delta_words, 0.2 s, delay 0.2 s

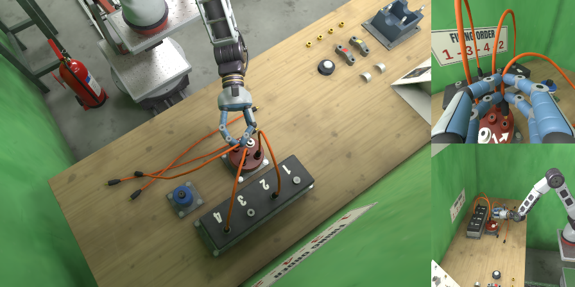R 49 743 273, 8 26 -96, -100 2 -8, 0, tips 19 -8 145, 18 8 144, -18 9 144, -18 -8 145. Base. Camera 926, -2 94 34, 100 2 0

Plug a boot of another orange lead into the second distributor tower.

R left 2 down 12 away 19 tipnear 13 tipright 4 close 1t500536473i500454459m500454459r500547458 B500500500
